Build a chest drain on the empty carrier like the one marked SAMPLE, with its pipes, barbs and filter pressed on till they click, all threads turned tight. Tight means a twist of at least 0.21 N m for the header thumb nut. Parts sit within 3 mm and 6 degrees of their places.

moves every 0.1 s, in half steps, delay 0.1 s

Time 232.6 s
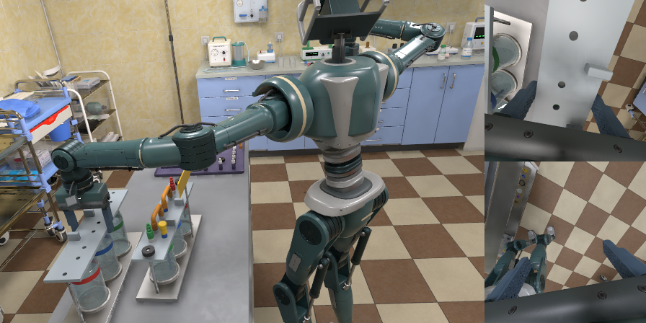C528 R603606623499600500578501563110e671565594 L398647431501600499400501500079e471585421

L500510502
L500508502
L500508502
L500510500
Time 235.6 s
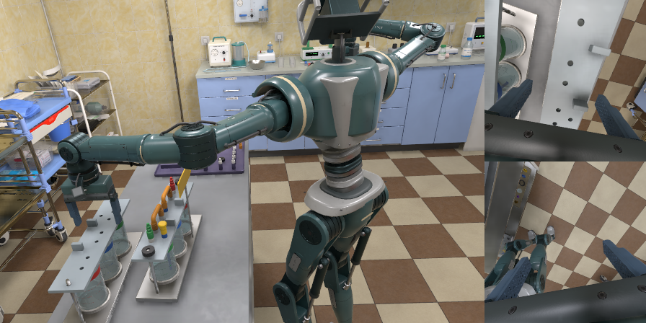C528 R603606623499600500578501563110e671565594 L402642441501600499400501500096e473584420

L535476596
L535484600e492506506
L537488600e484510512
L537490598e480508516
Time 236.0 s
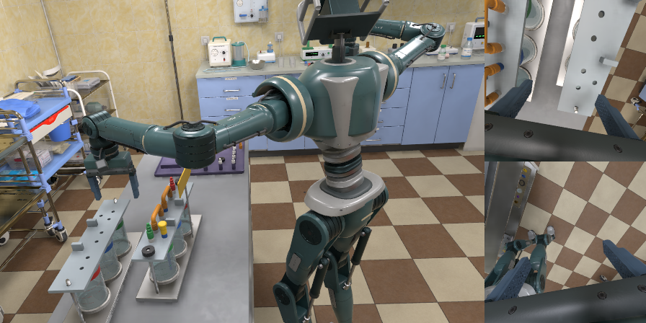C528 R603606623499600500578501563110e671565594 L408638460501600499400501500096e472584420

L537494600
L537496600
L537498598
L537498598500500500500
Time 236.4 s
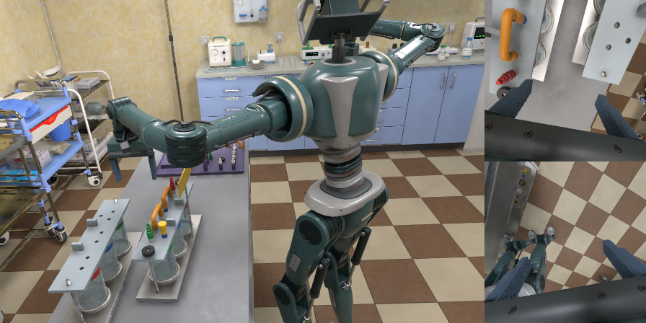C528 R603606623499600500578501563110e671565594 L416637482501600499400501500096e466586425

L537500600
L537502600
L537502598
L537502598
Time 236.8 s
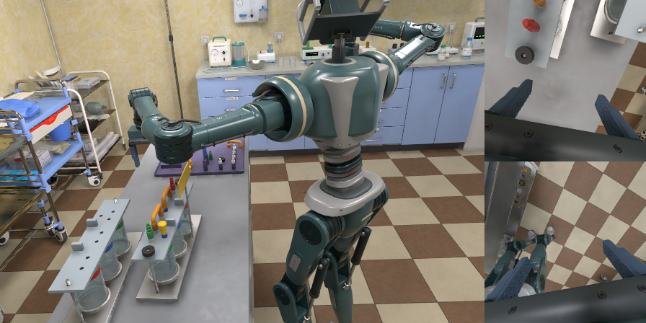C528 R603606623499600500578501563110e671565594 L424637504501600499400501500096e457588435

L537502598
L535502600e462508574
L535504600
L537504598
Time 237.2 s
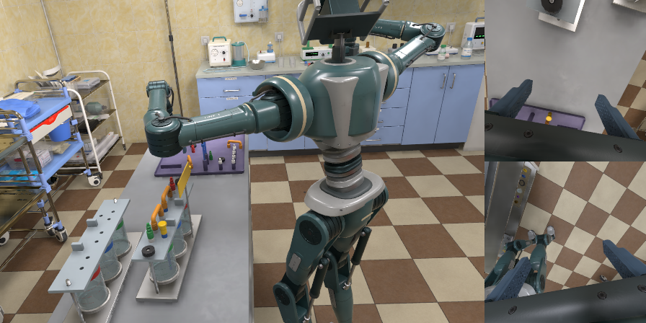C528 R603606623499600500578501563110e671565594 L432637525501600499400501500096e449591451

L537506598
L537506600500500502500
L537508598
L537510598
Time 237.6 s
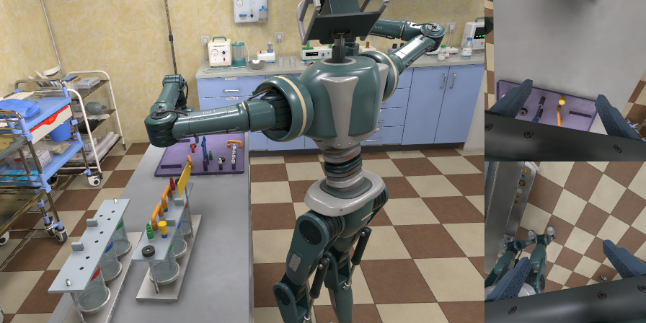C528 R603606623499600500578501563110e671565594 L440639547500600499400500500096e443593471

L535512598
L535516596
L535522596
L533526586
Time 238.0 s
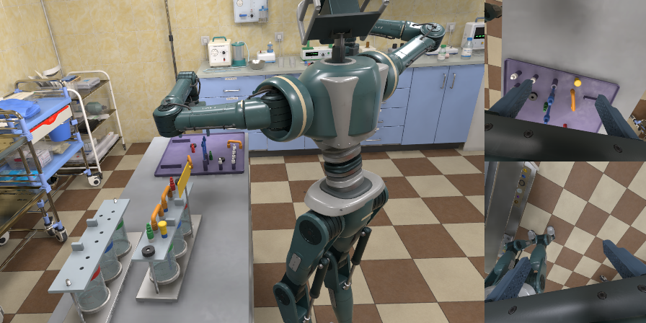C528 R603606623499600500578501563110e671565594 L448642569500600499400500500096e444596493

L522532562
L512532536
L504518516
hold
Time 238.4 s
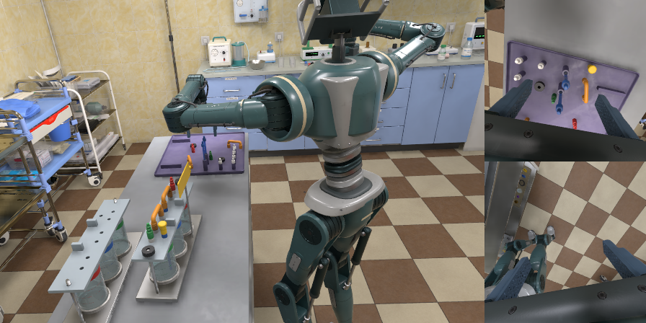C528 R603606623499600500578501563110e671565594 L452649581500600499400500500096e448598507

hold
L500500498500500500460
L500500498500500500460
L500500500500500500460
L500500500500500500460
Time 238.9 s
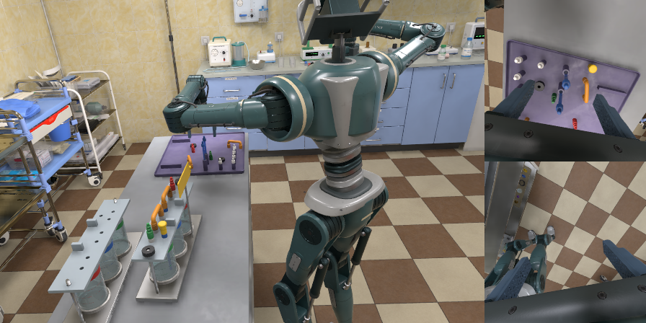C528 R603606623499600500578501563110e671565594 L452649581500600499400500500081e448599507

L500500500500500500460
L500500500500500500460
hold
hold
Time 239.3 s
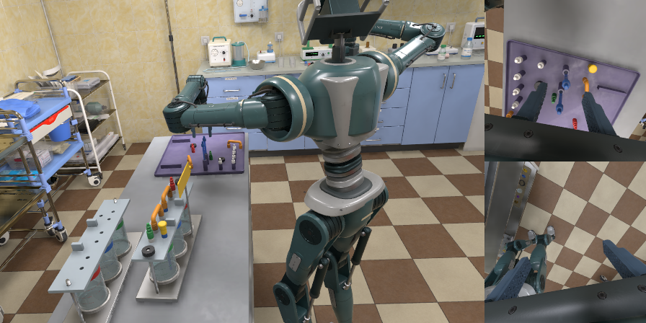C528 R603606623499600500578501563110e671565594 L452649581500600499400500500045e448599507

hold
hold
hold
L498514502
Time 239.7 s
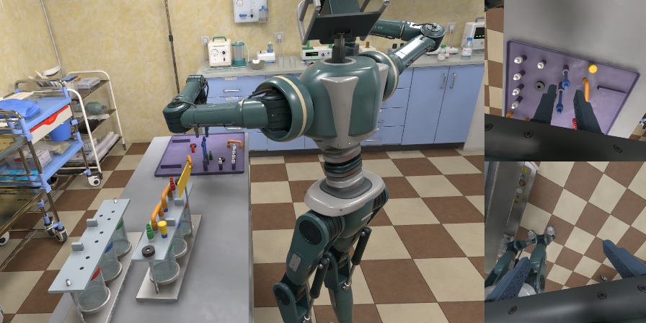C528 R603606623499600500578501563110e671565594 L452649581500600499400500500028e448599507

L498534504
L498548502
L498548500
L498532500
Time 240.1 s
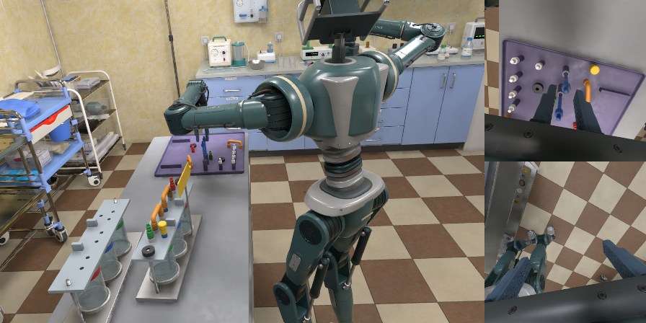C528 R603606623499600500578501563110e671565594 L452655581500600499400500500028e448601507

hold
hold
L500500500500500500482
hold
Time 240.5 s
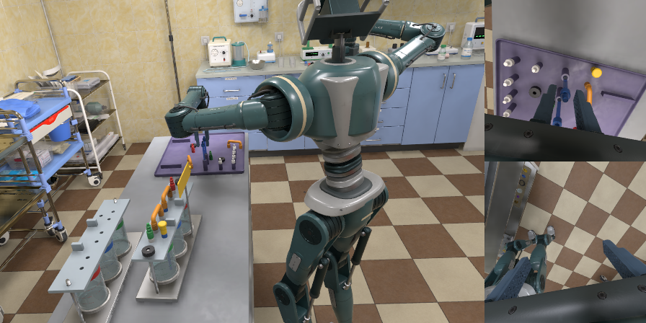C528 R603606623499600500578501563110e671565594 L452659581500600499400500500028e449603507

hold
hold
L500498500
L500484500
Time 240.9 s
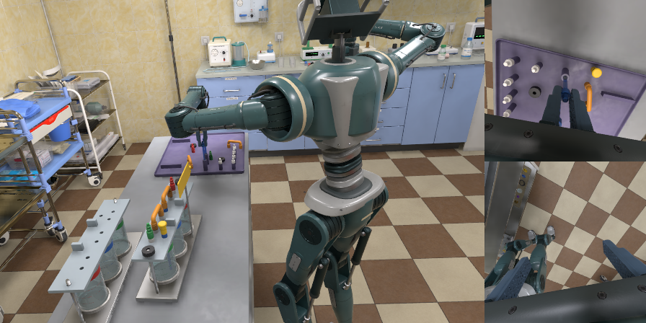C528 R603606623499600500578501563110e671565594 L452659581500600499400500500014e449603507

L500466500
L500454500
L502450500
L500448500e496470500
